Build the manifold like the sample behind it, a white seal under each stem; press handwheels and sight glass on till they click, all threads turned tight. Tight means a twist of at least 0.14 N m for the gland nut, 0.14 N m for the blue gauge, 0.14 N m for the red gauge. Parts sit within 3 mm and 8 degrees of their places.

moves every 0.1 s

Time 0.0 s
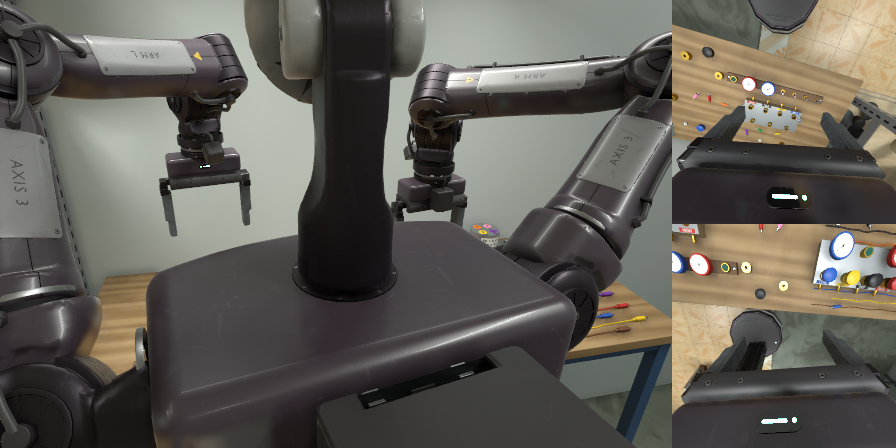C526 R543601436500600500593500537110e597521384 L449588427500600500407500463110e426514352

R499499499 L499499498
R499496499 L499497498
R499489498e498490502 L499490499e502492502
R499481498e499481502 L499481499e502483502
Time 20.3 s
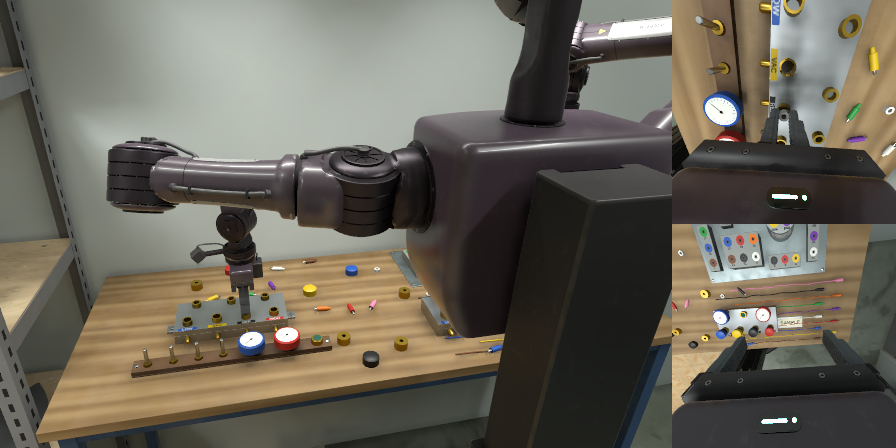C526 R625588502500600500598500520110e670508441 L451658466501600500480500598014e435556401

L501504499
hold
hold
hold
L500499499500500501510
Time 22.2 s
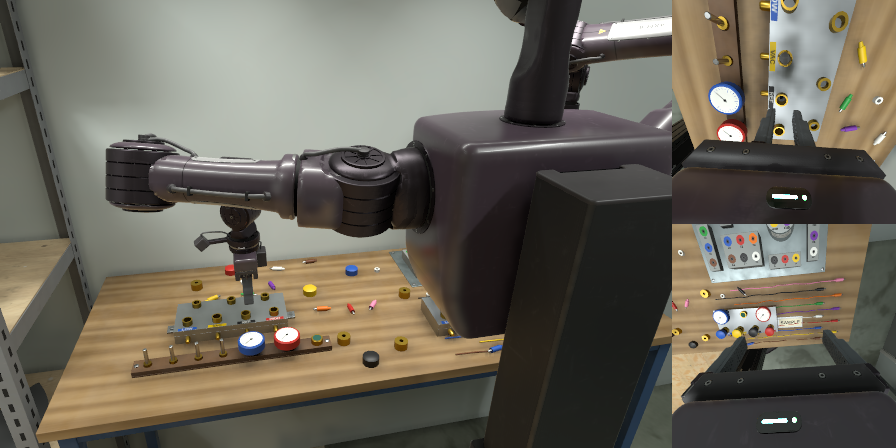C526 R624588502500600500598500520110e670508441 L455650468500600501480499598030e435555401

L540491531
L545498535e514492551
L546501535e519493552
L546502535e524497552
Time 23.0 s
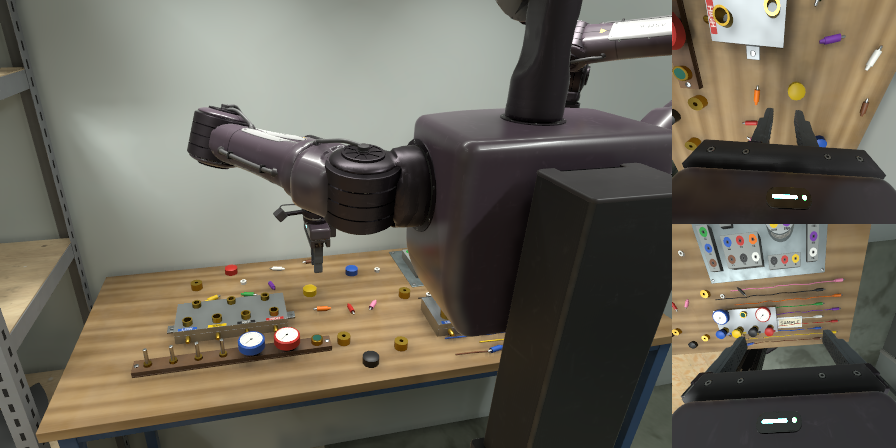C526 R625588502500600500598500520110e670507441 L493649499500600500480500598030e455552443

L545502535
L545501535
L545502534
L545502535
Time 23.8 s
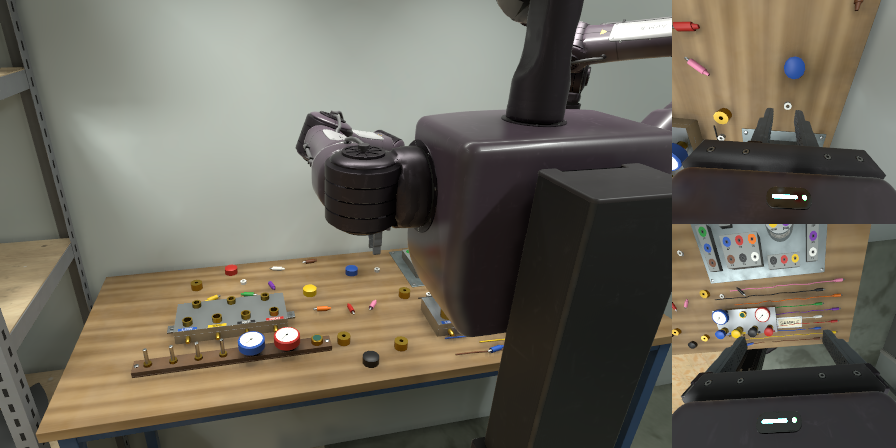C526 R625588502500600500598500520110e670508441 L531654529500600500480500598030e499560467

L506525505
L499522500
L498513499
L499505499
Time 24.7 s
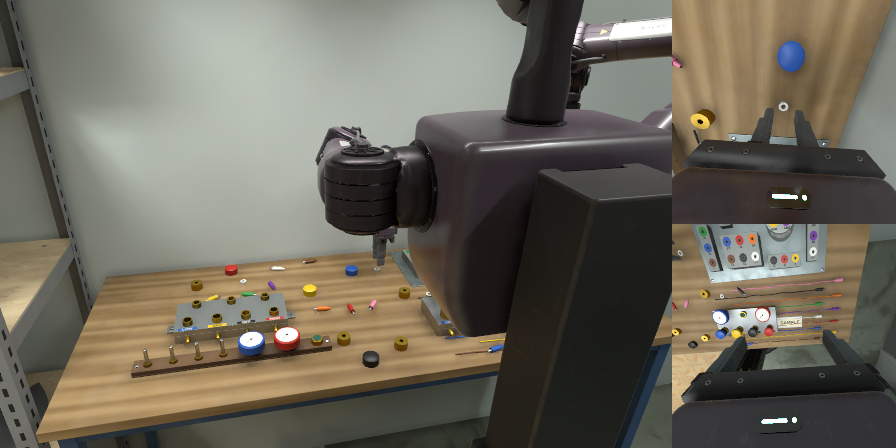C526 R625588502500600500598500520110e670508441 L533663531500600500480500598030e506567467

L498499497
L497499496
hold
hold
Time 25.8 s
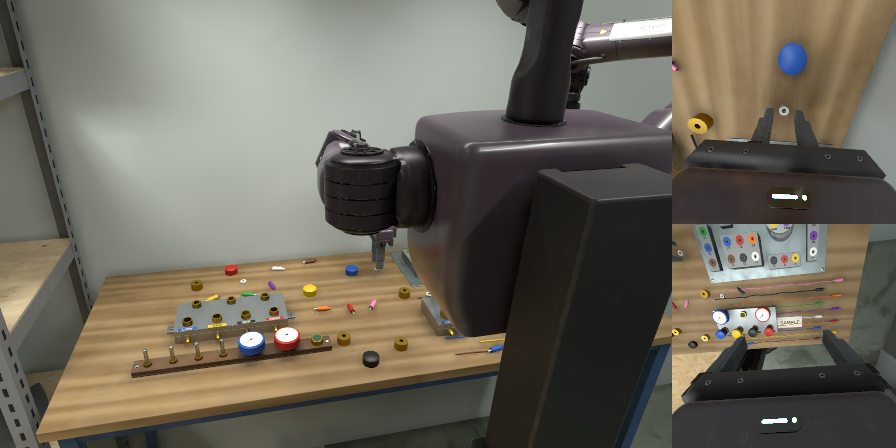C526 R625588502500600500598500520110e670508441 L532666531500600500480500598030e506569467

L499512498
L499506498
hold
hold
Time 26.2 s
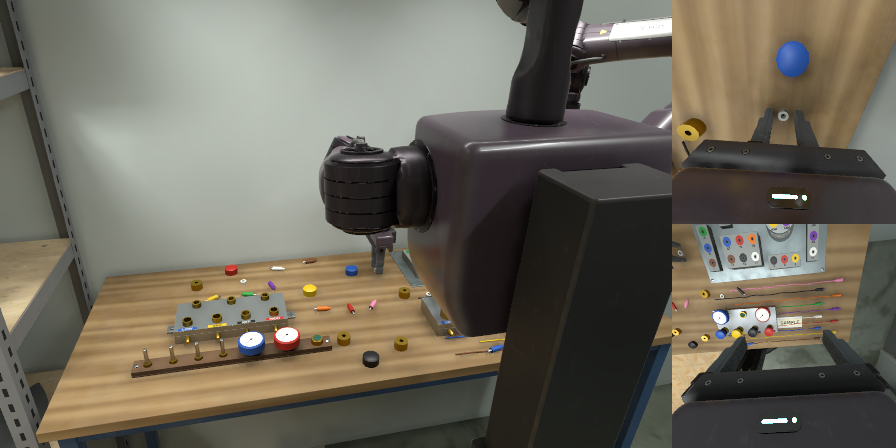C526 R625588502500600500598500520110e670508441 L532670531500600500480500598030e508571466

L499499497500500499479
hold
L499499498500500500500
hold
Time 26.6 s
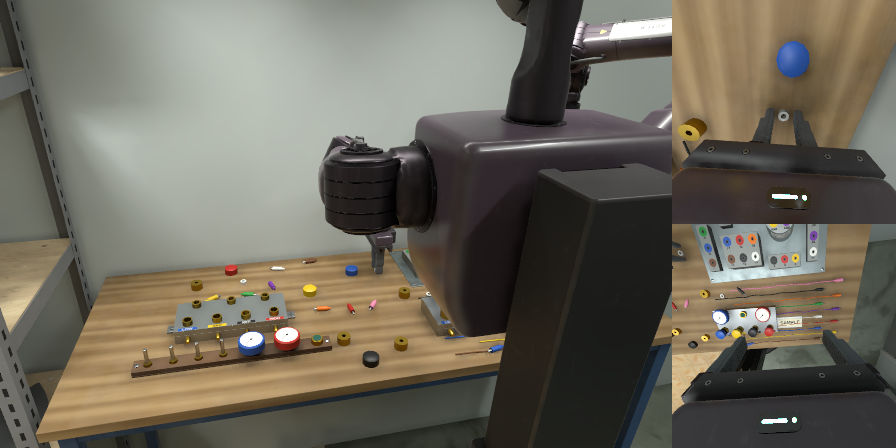C526 R625588502500600500598500520110e670508441 L532670531500600500480500598020e508571466

hold
hold
hold
hold
L499492497
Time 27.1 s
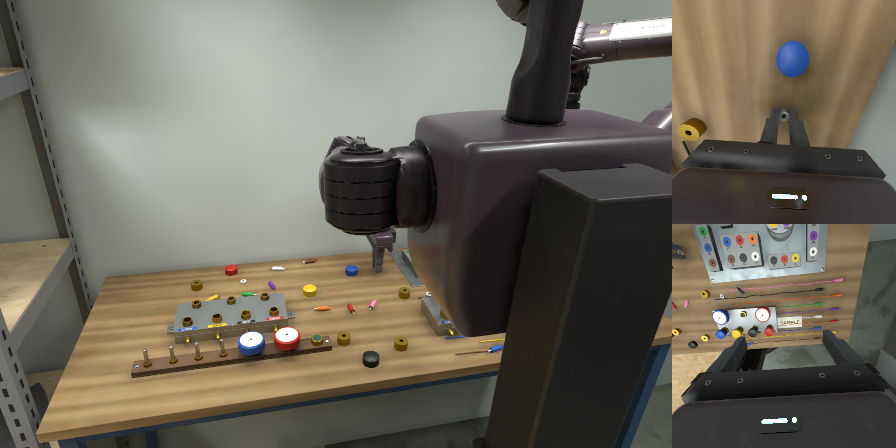C526 R625588502500600500598500520110e670508441 L532670531500600500480500598014e508571466

L499482497
L498469497e490478503
L498458496
L491455490
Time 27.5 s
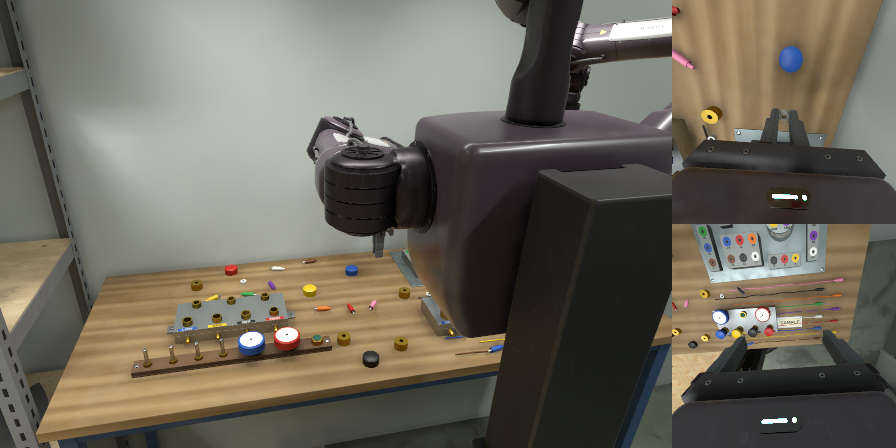C526 R625588502500600500598500520110e670508441 L532655530500600501480499598014e502562467

L482459482
L470474472e453475488
L460489462e449479482
L455498457
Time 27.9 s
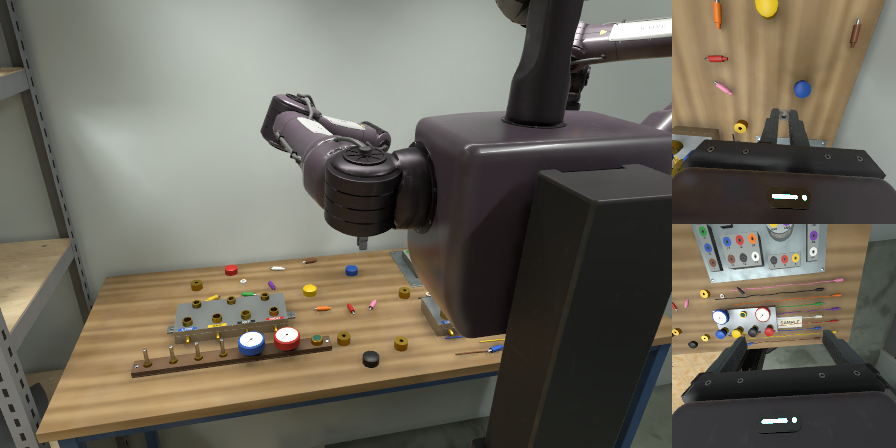C526 R625588502500600500598500520110e670508441 L518646517500600501480499598014e480551461

L455500456
L456501456
L455501457
L455501457
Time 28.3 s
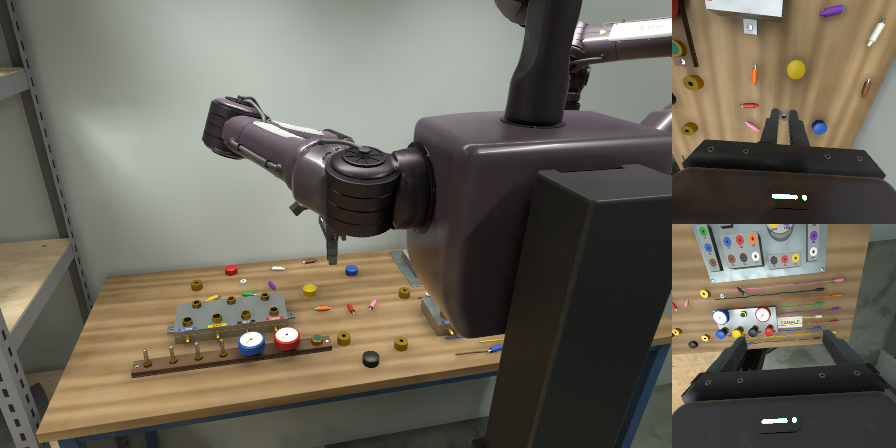C526 R625588502500600500598500520110e670508441 L498646498500600501480499598014e458549446

L455501457e464498458
L455500457e468498455
L456500457e472502453
L458501459e475504450
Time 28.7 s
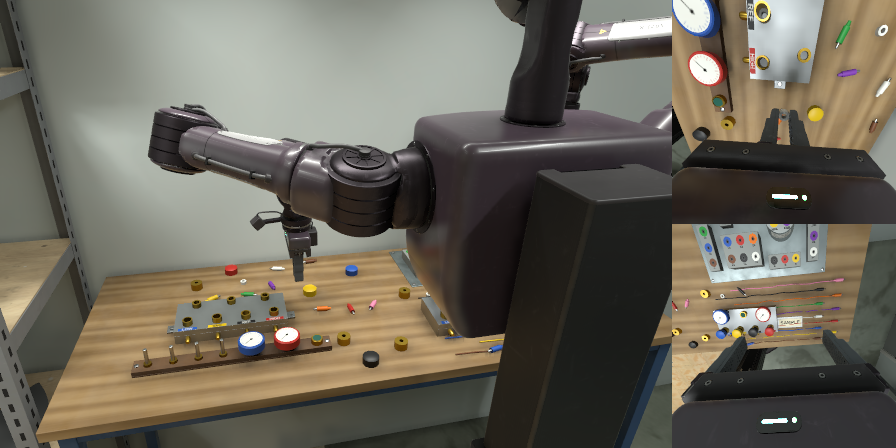C526 R625588502500600500598500520110e670508441 L478646479501600501480500598014e442549424

L461503462e481510453
L470509471
L481516481
L491517491
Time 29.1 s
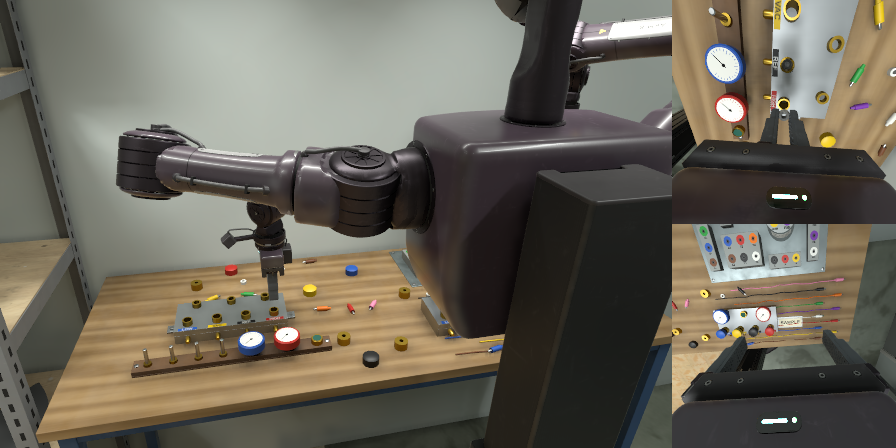C526 R624588502500600500598500520110e670508441 L467652468501600500480500598014e436553408

L498513497
L501506500
L501501499
hold
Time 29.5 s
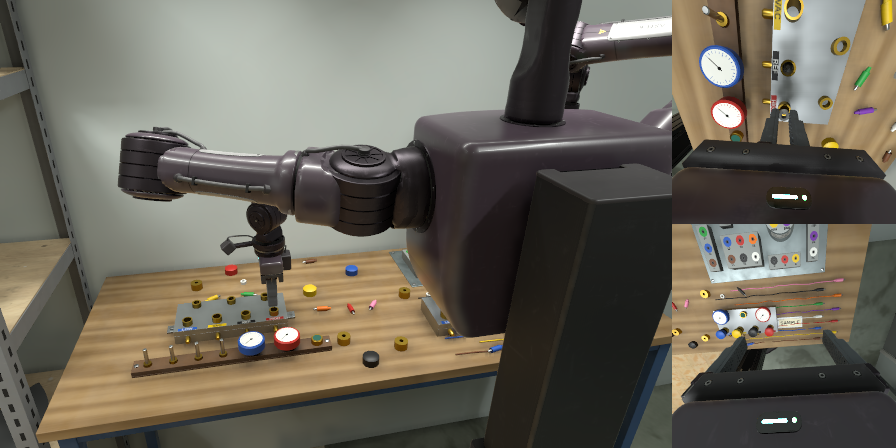C526 R625588502500600500598500520110e670508441 L466654468500600500480500598014e436554408

hold
hold
hold
L501499500
L502499501
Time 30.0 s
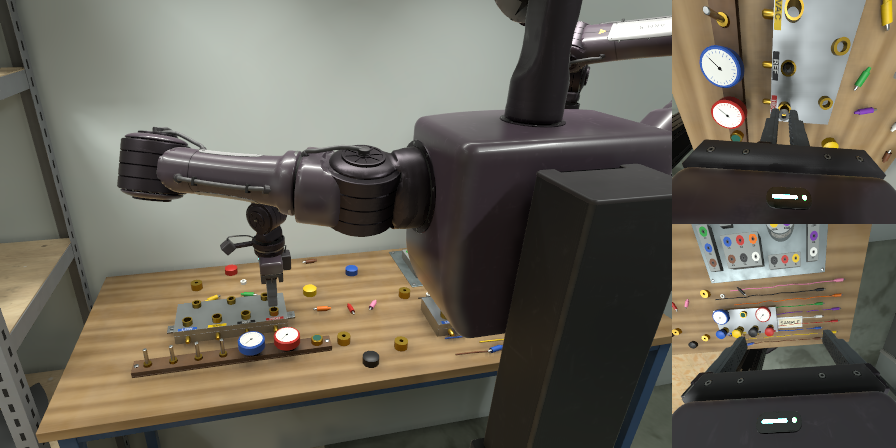C526 R625588502500600500598500520110e670508441 L467654468500600500480500598014e436554408

L502499501
hold
hold
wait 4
L501504499
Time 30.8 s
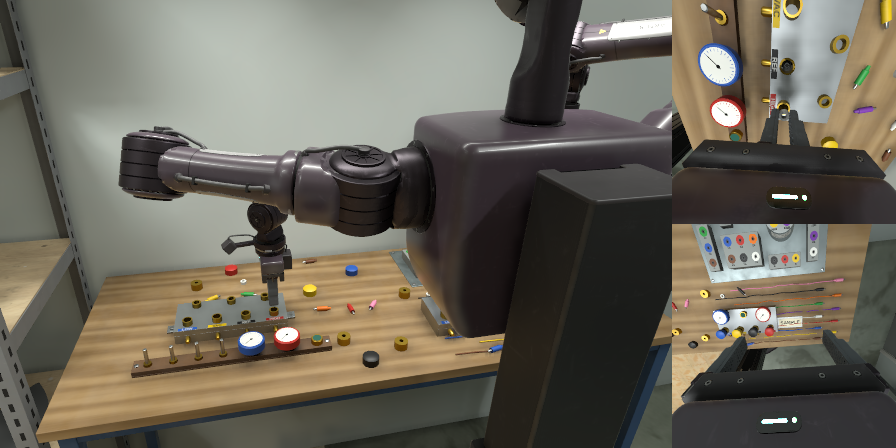C526 R625588502500600500598500520110e670508441 L467654469500600500480500598014e437554409

L501509498
L500509499
L500507499
L500506499
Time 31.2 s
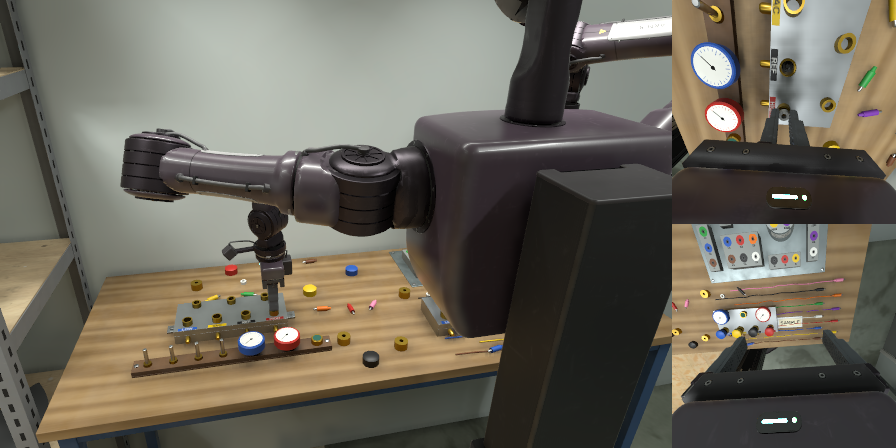C526 R625588502500600500598500520110e670508441 L467658469500600500480500598014e437555410

L501504499
hold
L500500499
hold
hold
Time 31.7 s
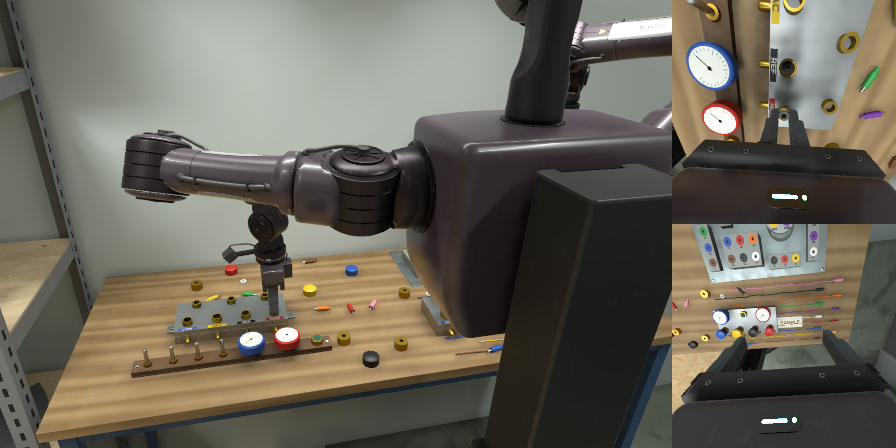C526 R625588502500600500598500520110e670508441 L467659469500600500480500598014e437556410

hold
hold
L501499499500500500510
hold
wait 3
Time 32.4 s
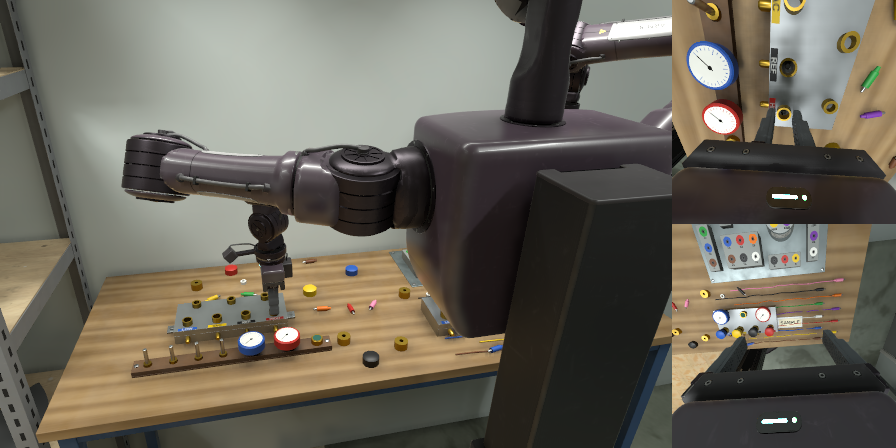C526 R625588502500600500598500520110e670508441 L467659469500600500480500598024e437556410

hold
hold
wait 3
L500493499500500500506
L499485501
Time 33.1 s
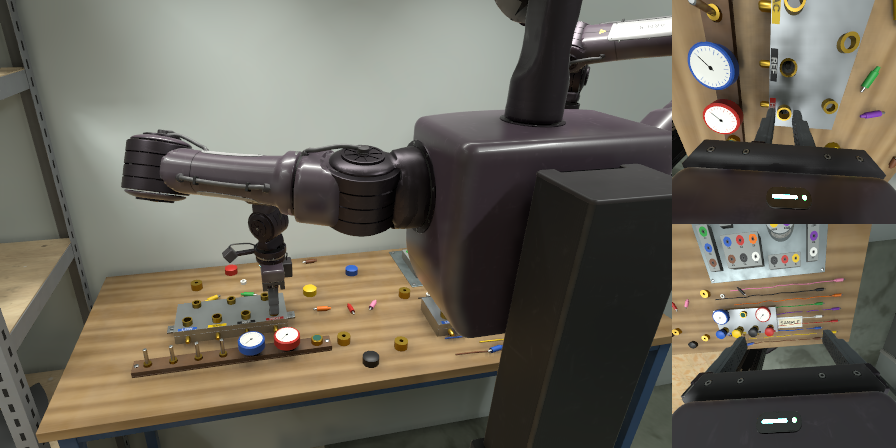C526 R625588502500600500598500520110e670508441 L467658469500600500480500598024e437556410

L495478508
L490475518
L483484532e506490521
L476495543e512492535
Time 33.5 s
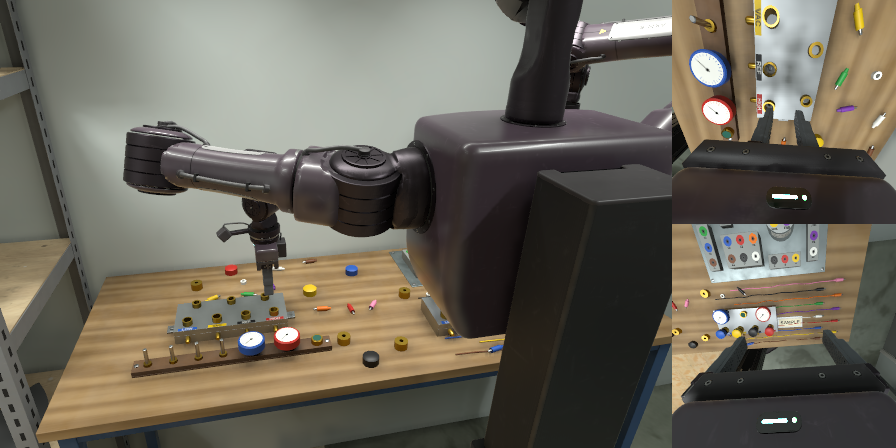C526 R625588502500600500598500520110e670508441 L462650477501600500480500598030e438553413

L472501549e516496541
L472502550
L473502548
L474502546
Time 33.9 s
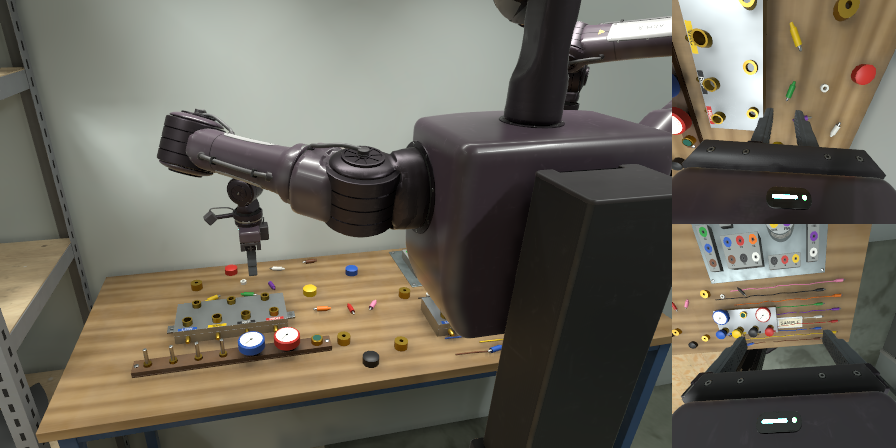C526 R625588502500600500598500520110e670508441 L450651499501600499480501598030e446552431

L476506541
L481513533
L489521520501500501500
L496526507
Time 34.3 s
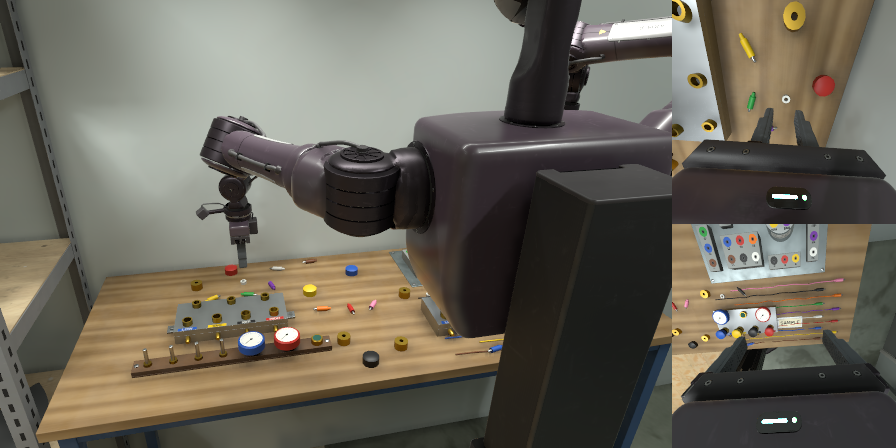C526 R625588502500600500598500520110e670508441 L441657514501600500480500598030e457559446

L498522500
L499513498
L500505498
hold
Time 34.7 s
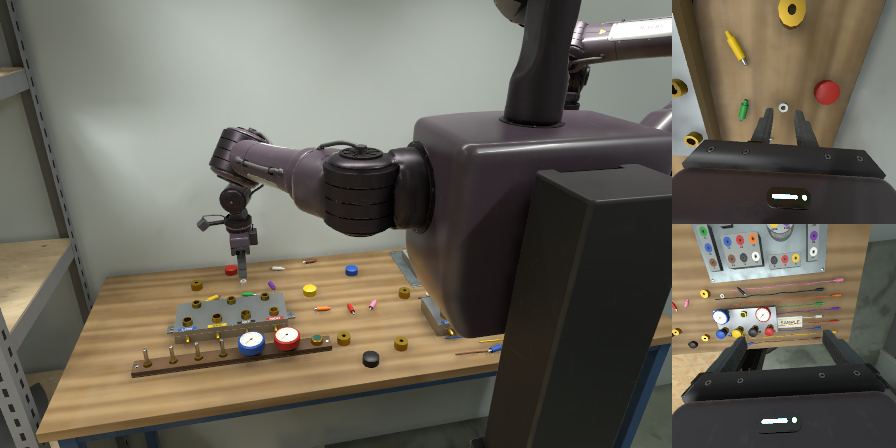C526 R625588502500600500598500520110e670508441 L441663515500600500480500598030e460563448

L501499498
hold
hold
hold
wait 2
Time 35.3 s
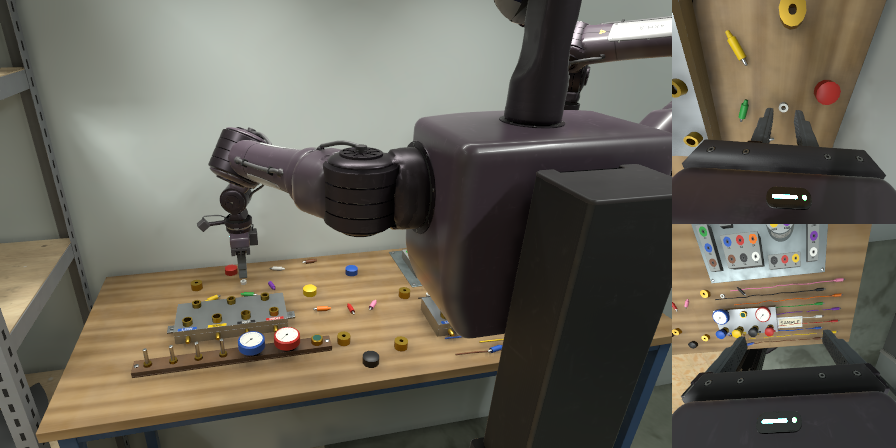C526 R625588502500600500598500520110e670508441 L441663515500600500480500598030e459563448

L500499497
hold
L501499498
hold
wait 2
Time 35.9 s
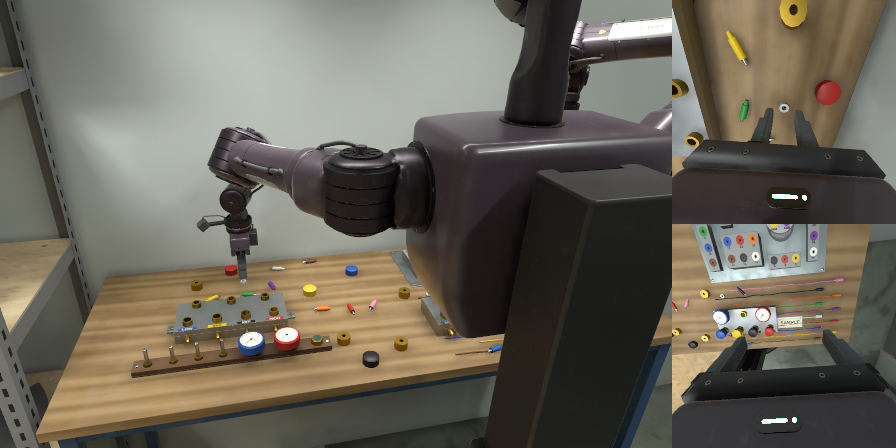C526 R625588502500600500598500520110e670508441 L441663514500600500480500598030e459563447

hold
hold
L500507498
L500514498
L500514498
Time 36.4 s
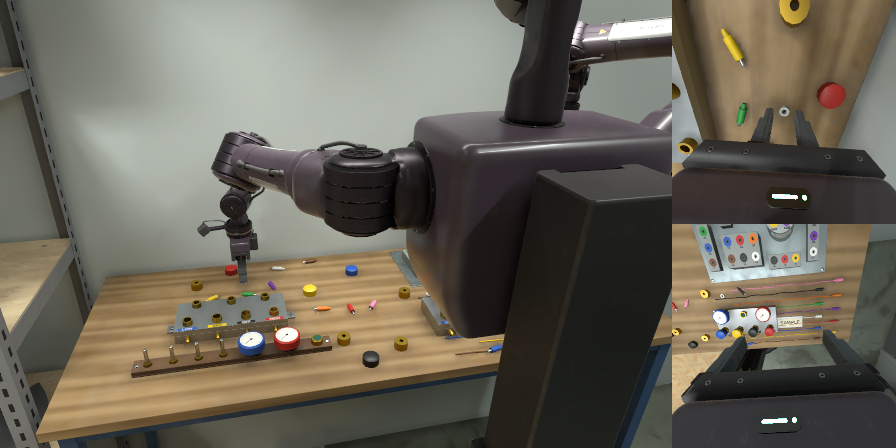C526 R625588502500600500598500520110e670508441 L441668514500600500480500598030e460565448

L500511498
L501506499
hold
hold
L501499498500500500479
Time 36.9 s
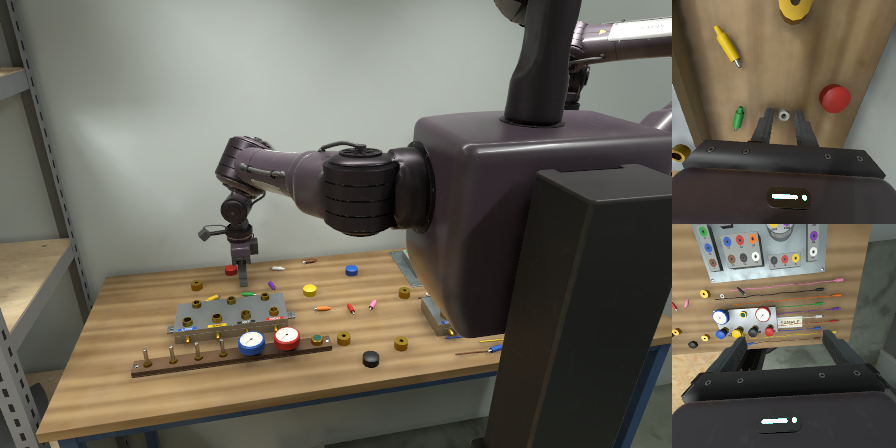C526 R625588502500600500598500520110e670508441 L441670514500600500480500598030e461567449

hold
hold
L500499498
hold
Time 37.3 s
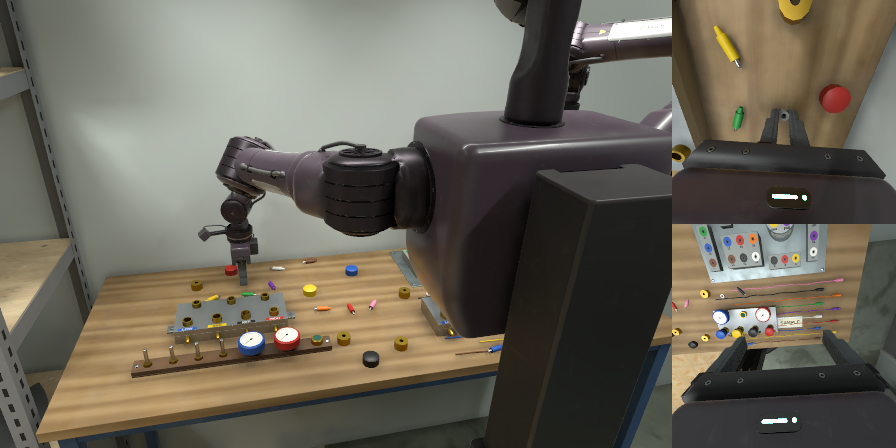C526 R625588502500600500598500520110e670508441 L441670514500600500480500598014e462567449

hold
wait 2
L501491498
L501481498
L500467498
